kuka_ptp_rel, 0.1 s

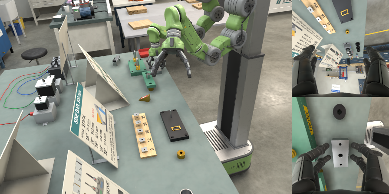R joints -5 -33 72 71 125 141 -44, 422 -167 28, 0 0 -100, -100 10 0, 55, tips 19 -36 147, 18 35 147, -18 35 146, -18 -35 146. L joints 14 8 53 85 88 149 56, 535 436 285, 30 57 -77, -88 47 0, 126, tips 18 74 147, 18 -74 147, -18 -74 147, -18 74 147. Torso joints 754. Base. Camera 830 1263 737, -18 -82 -54, -96 26 -8

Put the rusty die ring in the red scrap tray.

R: PTP_REL {A1 -0.11, A2 -0.34, A3 1.23, A4 -0.36, A5 -0.80, A6 1.07, A7 -0.69}
R: GRIP(55.8)
